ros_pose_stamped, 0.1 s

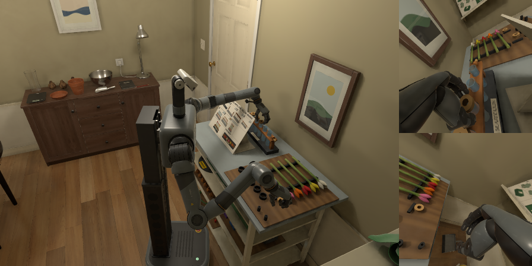R 535 -308 212, -2 0 -100, 100 1 -2, 25, tips 17 26 123, 25 67 125, 6 68 125, -13 40 67. L 599 524 160, -2 -5 -100, -77 64 -1, 45, tips 16 -16 123, 26 -77 125, 6 -78 125, -13 -40 63. Base. Camera 181 -1159 1186, -2 83 -56, 100 3 0
right_pose: {position: {x: 0.5345, y: -0.3083, z: 0.2118}, orientation: {x: -0.705, y: -0.709, z: 0.006, w: 0.006}}
right_gripper: {position: 0.0252}
right_thumb: {thumb_x: 0.0168, thumb_y: 0.0257, thumb_z: 0.1231}
right_index: {index_x: 0.0253, index_y: 0.0671, index_z: 0.1249}
right_middle: {middle_x: 0.0056, middle_y: 0.0676, middle_z: 0.1247}
right_ring: {ring_x: -0.0131, ring_y: 0.0405, ring_z: 0.0669}
left_pose: {position: {x: 0.5986, y: 0.5241, z: 0.1598}, orientation: {x: 0.426, y: -0.904, z: 0.017, w: 0.019}}
left_gripper: {position: 0.0447}
left_thumb: {thumb_x: 0.0164, thumb_y: -0.0163, thumb_z: 0.1235}
left_index: {index_x: 0.0263, index_y: -0.0774, index_z: 0.1248}
left_middle: {middle_x: 0.0056, middle_y: -0.0777, middle_z: 0.1248}
left_ring: {ring_x: -0.0131, ring_y: -0.0397, ring_z: 0.0629}
base: {forward: 0.0000, left: 0.0000, turn_left: 0.000}

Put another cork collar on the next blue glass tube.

right_pose: {position: {x: 0.5346, y: -0.3084, z: 0.2117}, orientation: {x: -0.705, y: -0.709, z: 0.006, w: 0.006}}
right_thumb: {thumb_x: 0.0169, thumb_y: 0.0259, thumb_z: 0.1232}
right_index: {index_x: 0.0255, index_y: 0.0671, index_z: 0.1249}
right_middle: {middle_x: 0.0056, middle_y: 0.0684, middle_z: 0.1247}
right_ring: {ring_x: -0.0133, ring_y: 0.0404, ring_z: 0.0662}
left_pose: {position: {x: 0.5987, y: 0.5241, z: 0.1602}, orientation: {x: 0.426, y: -0.904, z: 0.017, w: 0.019}}
left_gripper: {position: 0.0451}
left_thumb: {thumb_x: 0.0165, thumb_y: -0.0160, thumb_z: 0.1235}
left_index: {index_x: 0.0259, index_y: -0.0776, index_z: 0.1248}
left_middle: {middle_x: 0.0056, middle_y: -0.0779, middle_z: 0.1247}
left_ring: {ring_x: -0.0132, ring_y: -0.0399, ring_z: 0.0657}
